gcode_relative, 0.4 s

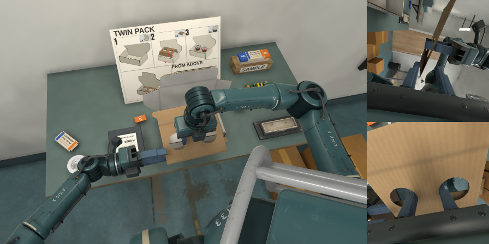R 384 37 204, 0 -1 -100, 0 -100 1, 44. L 351 137 208, -3 -100 1, 1 1 100, 36. Base. Camera 67 185 930, 46 -16 -87, -24 -97 5

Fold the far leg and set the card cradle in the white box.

T1 G91 G1 X0.0 Y0.0 Z0.0 A0.0 B0.0 C0.0 S33.6
T2 G91 G1 X54.1 Y22.9 Z48.1 A0.1 B0.1 C0.1 S60.2
